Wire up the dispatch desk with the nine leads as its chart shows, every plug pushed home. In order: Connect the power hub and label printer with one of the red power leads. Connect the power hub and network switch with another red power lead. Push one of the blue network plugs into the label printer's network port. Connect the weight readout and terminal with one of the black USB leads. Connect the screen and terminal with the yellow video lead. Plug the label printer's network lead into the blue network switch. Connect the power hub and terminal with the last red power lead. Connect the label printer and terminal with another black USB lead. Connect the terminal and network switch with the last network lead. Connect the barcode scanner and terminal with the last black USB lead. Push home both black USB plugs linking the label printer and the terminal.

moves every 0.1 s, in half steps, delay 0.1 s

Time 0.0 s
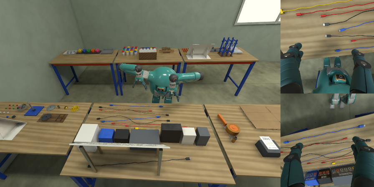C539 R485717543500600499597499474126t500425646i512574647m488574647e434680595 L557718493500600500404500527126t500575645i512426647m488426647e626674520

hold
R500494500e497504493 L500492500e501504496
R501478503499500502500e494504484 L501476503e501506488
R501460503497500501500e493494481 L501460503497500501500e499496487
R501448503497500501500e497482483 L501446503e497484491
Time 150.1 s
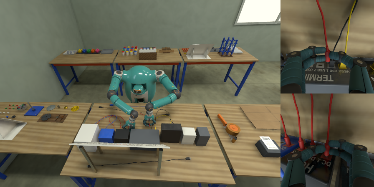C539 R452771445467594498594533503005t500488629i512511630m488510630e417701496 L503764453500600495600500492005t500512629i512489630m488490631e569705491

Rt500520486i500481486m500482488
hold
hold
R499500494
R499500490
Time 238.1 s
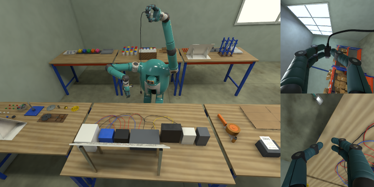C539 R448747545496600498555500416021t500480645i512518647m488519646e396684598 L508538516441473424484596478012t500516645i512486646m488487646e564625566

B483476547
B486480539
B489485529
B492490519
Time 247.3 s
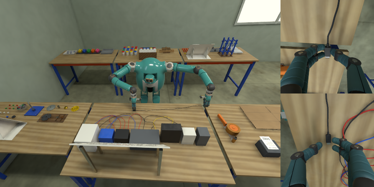C539 R468766518498600498498498400025t500478645i512520647m488520647e411698566 L658761510500600500508500600012t500516645i512486646m488487646e651695584

R501506498500500500500
hold
R500500500
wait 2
R500508500
R498516499
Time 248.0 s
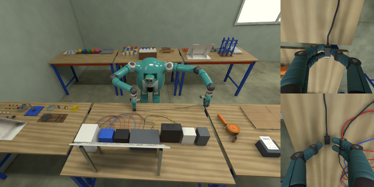C539 R468767517498600498498498400025t500478645i512520647m488520647e411699566 L658761510500600500508500600012t500516645i512486646m488487646e651695584

R498526499
R498530499
R499528502
R500522500
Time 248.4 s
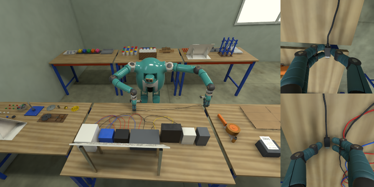C539 R467773517498600498498498400025t500478645i512520647m488520647e411702566 L658761510500600500508500600012t500516645i512486646m488487646e651696584

R500516500
R500510500
hold
hold
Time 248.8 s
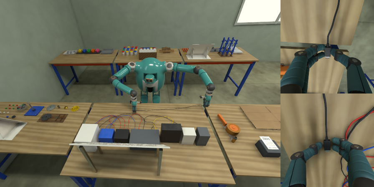C539 R467775517498600498498498400025t500478645i512520646m488520647e411703566 L658761510500600500508500600012t500516645i512486646m488487646e651695584

hold
Rt500504500i500495500m500495500
R499504502
Rm500495500
Rt500504500i500496500m500496500
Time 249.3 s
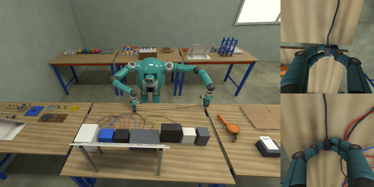C539 R467775518498600498498498400018t500481645i512516646m488516647e411703566 L658761510500600500508500600012t500516645i512486646m488487646e651695584

L500500500t500479490i500515494
Rt500506498i500495498m500495498
R498496499t500520490i500484493m500484493 L490500501500508500500
R498484499500500500500t500532481i500475487m500475487 L480498501500516500500
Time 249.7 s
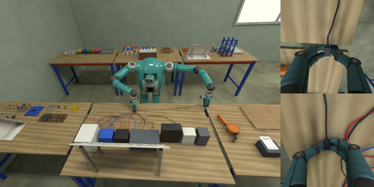C539 R467775518498600498498498400013t500484644i512514646m488514646e411703566 L658762510500600500510500599012t500516645i512486646m488487646e652695584

R502460501500492500500t500531481i500475487m500475487 L471496504500526500500
R504444505500480500500t500532481i500473487m500473486 L462496506499532497500
R504446508500470500500t500532480i500472485m500472485 L458498506499536497500
R503458509500466500500t500533479i500471485m500471484 L458500506500536500500
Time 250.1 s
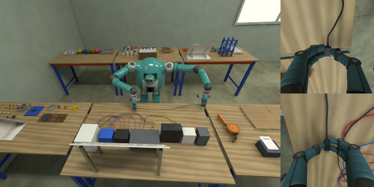C539 R468764519498600498515498401011t500485643i512514646m488513646e410698566 L649761511502600499536500593012t500516645i512486646m488487646e652694586

R505470511500464500500 L459500504500536500500
R507478512500464500500e498482503 L459498504500534500500
R505488511501464498500e499486502 L458498506500534500500
R504492508501464498500 L460498507498536499500
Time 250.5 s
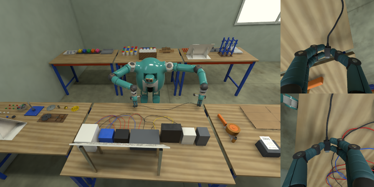C539 R469760521499600497538498408011t500485643i512514646m488513646e409695567 L641760512502600498556500583012t500516645i512486646m488487646e652694587

R503496507500464500500 L460500507498536499500
R504494505500464500500 L458498506500534500500
R504498508500464500500 L458500506500534500500
R504500508500464500500 L459498504499536502500
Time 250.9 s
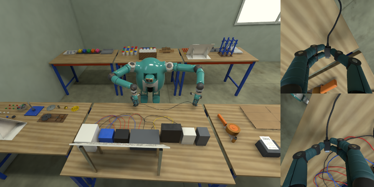C539 R470759523500600497564498424011t500485643i512514646m488513646e409695568 L631760514502600497578501562012t500516645i512486646m488487646e653693587

R503498507500464500500 L461498505499536502500
R504498508500464500500 L458498506498536499500
R504498508500464500500 L458500506498536499500
R504500508500464500500 L460498507500534500500e497498493
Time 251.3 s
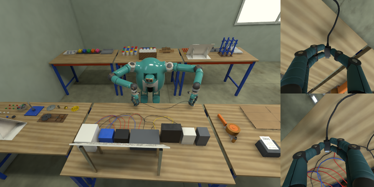C539 R471759524501600497581498441011t500485643i512514646m488513646e408695568 L623760515501600495591501542012t500516645i512486646m488487646e652694586

R504500508501464498500 L461498505499534502500e497498493
R504498508501464498500 L459498504497536501500e497500493
R504498508500464500500 L458498506497536501500e496502492
R503500509500464500500 L460500507500534500500e495504489
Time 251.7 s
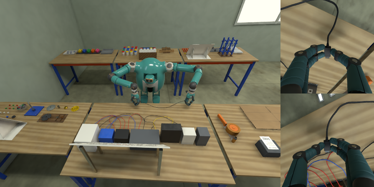C539 R472759526502600497595498469011t500485643i512514646m488513646e408695568 L613759516499600494599502513012t500516645i512486646m488487646e652694585

R503500509500466500500 L463500504500532500500
R503502507502470501500 L466502504500530500500
R502498504500476500500 L472496503499524502500
R504500505500482500500 L479498503499518502500
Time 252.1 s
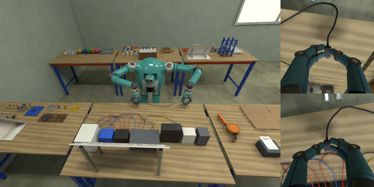C539 R473759527502600498599498489011t500485643i512514646m488513646e408695568 L606759517497600494600502493012t500516645i512486646m488487646e651695582

R502500504500490500500 L489500502500510500500
R502500501500496500500
L500500500500500500500
hold
B501501500
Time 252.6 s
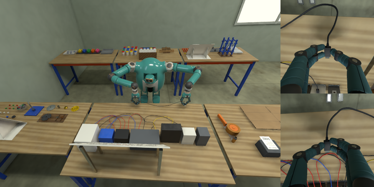C539 R473759528502600498600498492011t500485643i512514646m488513646e408695568 L605759517497600494599502490012t500516645i512486646m488487646e650695582

B505504500
B513510500
B523517500
B532523500
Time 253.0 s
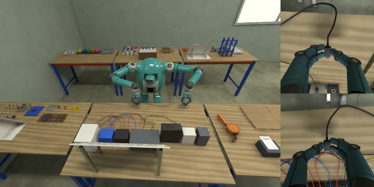C539 R476758523502600498600498492011t500485643i512514646m488513646e411695563 L608759513498600493599502490012t500516645i512486646m488487646e654695576

B539528500
Rt500532480i500470484m500470484 B544532499
B545533499
B545533500
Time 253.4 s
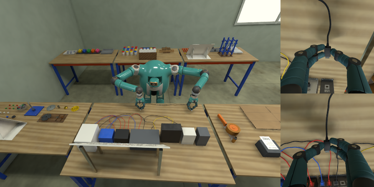C539 R488759503502600498600498492011t500485643i512514646m488513646e423695544 L620759492497600494599502490012t500516645i512486646m488487646e665695557

B543532500
B539529500
B533524500
B525518500
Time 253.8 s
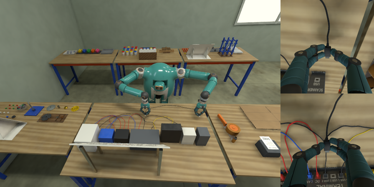C539 R500759483502600498600498492011t500485643i512514646m488513646e434695525 L633760472497600494599502490012t500516645i512486646m488487646e677695539

B515511500
B506505500
R497498505
hold
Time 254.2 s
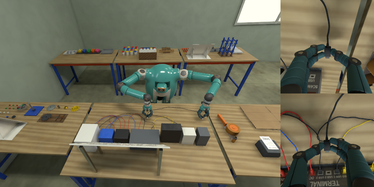C539 R502759480502600498600498492011t500485643i512514646m488513646e437695521 L634759470497600494599502490012t500516645i512486646m488487646e679695534

hold
hold
hold
hold
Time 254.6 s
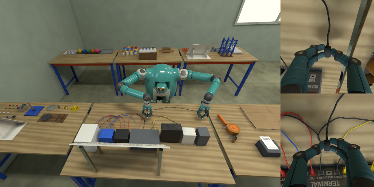C539 R502759480502600498600498492011t500485643i512514646m488513646e437695521 L634759470497600494599502490012t500516645i512486646m488487646e679695534

hold
R499502480 L488502482
R497502457 L473504461
R496504435t500532481i500471484 L459504439
R493504421 L451504426
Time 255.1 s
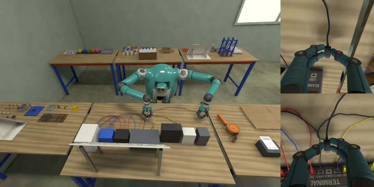C539 R501759472502600498600498492011t500485643i512514646m488513646e440696518 L629760462497600494599502490012t500516645i512486646m488487646e675700527

R492506415 L447506421
R493510416 L448508422
R495516425 L457514428
R494524436 L466522436
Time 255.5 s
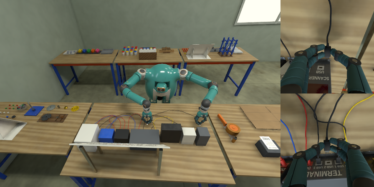C539 R499761454502600499600498492011t500485643i512514646m488513646e449699512 L618762446497600494599502490012t500516645i512486646m488487646e661706512

R496524452 L474524452
R498520467 L482520466
R499512480 L492512480
R499508490 L497506491
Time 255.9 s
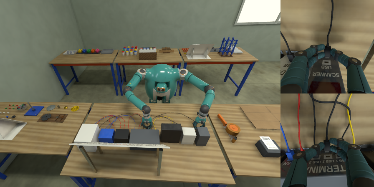C539 R499766446502600498600498492011t500485643i512514646m488513646e455702509 L614766438497600494599502490012t500516645i512486646m488487646e653709506

L498504496
hold
hold
hold
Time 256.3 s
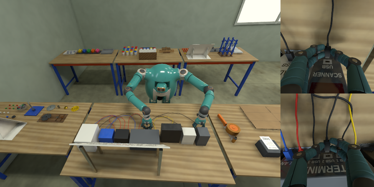C539 R499766446502600498600498492011t500485643i512514646m488513646e455703509 L614767437497600494599502490012t500516645i512486646m488487646e653709506

R501500498
hold
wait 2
R499500494499498497500 L501500496
R499502490500496493500t500531482 L501502491500502500500
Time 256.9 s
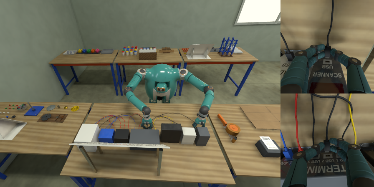C539 R499766445502600497600497493011t500485643i512514646m488513646e455703509 L614767437497600494599502490012t500516645i512486646m488487646e653709505

R499504487500496493500 L500502486
R499504487499496494500 L500502486499502502500
R499502490 L499502490
R500502493 L500500493
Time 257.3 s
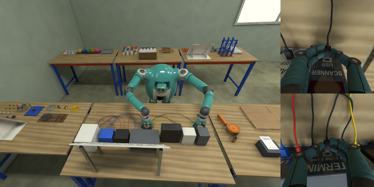C539 R498767443507600497600493495011t500485643i512514645m488513646e456704509 L614767434496600494599503488012t500516645i512486646m488487646e651709504

R500500493 L500500493i500516493m500515494
R499500494 L499500494
R499500494 L499500494
R499500494 L499500494
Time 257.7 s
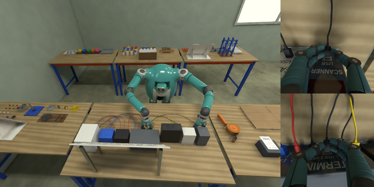C539 R498767441507600497600493495011t500485643i512514645m488513646e457704508 L614767433496600494599503488012t500516645i512486646m488487646e650709504

R500500493 L499500494
R500500493 L500498493
hold
R499500494 L499500494
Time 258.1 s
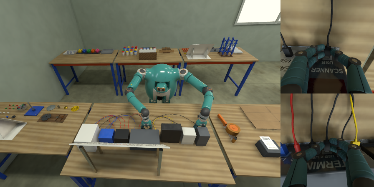C539 R498767441507600497600493495011t500485643i512514645m488513646e458704508 L614767432496600494599503488012t500516645i512486646m488486646e649709503

hold
hold
hold
R499500490 L500500493
R499500487 L499500490497498501500t500480491i500515494
